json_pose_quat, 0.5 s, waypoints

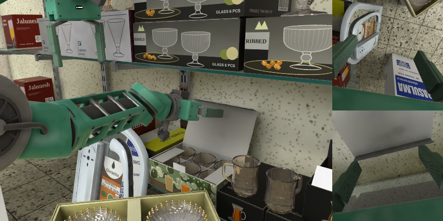R 596 -110 239, 96 0 -28, 0 100 0, 104. L 324 50 404, 1 -2 -100, -100 3 -1, 104. Camera -38 -558 473, 70 65 -29, 67 -74 -3
{"right": {"position": [0.596, -0.110, 0.239], "rotation": [0.599, 0.002, 0.801, -0.001], "gripper": 0.104}, "left": {"position": [0.324, 0.050, 0.404], "rotation": [0.004, 0.696, -0.718, 0.012], "gripper": 0.104}}

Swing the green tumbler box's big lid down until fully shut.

{"right": {"position": [0.708, -0.109, 0.257], "rotation": [0.640, 0.000, 0.768, 0.000]}, "left": {"position": [0.325, 0.050, 0.404]}}
